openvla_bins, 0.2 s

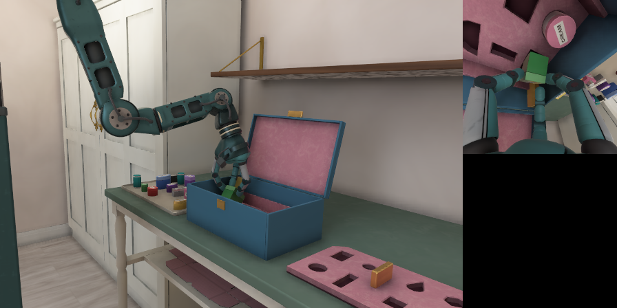R -3 91 1035, -6 89 46, -65 -39 65, 32, tips 0 -39 153, 15 9 154, -14 8 153. Base. Camera 349, 2 -99 -17

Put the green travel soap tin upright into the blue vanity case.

132 118 122 132 132 111 50 128 128 128 128 128 128 128 128 128 128 128 128
